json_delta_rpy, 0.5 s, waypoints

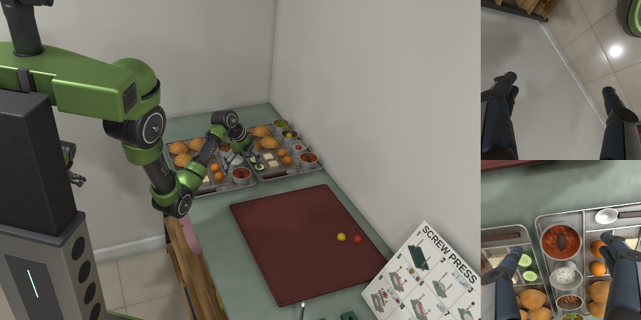R 553 -388 920, 0 0 -100, -55 84 0, 120, tips 0 -69 146, 12 68 147, -12 68 147. L 414 294 734, 37 7 -93, -93 11 -36, 126, tips 0 75 145, 12 -74 147, -12 -74 147. Base. Camera -820 -727 2002, 78 20 -59, 26 -96 3

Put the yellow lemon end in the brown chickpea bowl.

{"right": {"position": {"x": -37.7, "y": -80.0, "z": 23.2}, "rotation": {"roll": 0.1, "pitch": 0.0, "yaw": -9.7}, "grip": 0.61, "thumb": {"thumb_x": 0.0, "thumb_y": 23.0, "thumb_z": -0.5}, "index": {"index_x": 0.0, "index_y": -22.2, "index_z": -0.6}, "middle": {"middle_x": 0.0, "middle_y": -22.5, "middle_z": -0.6}}, "left": {"position": {"x": -0.1, "y": 0.1, "z": 0.0}}}
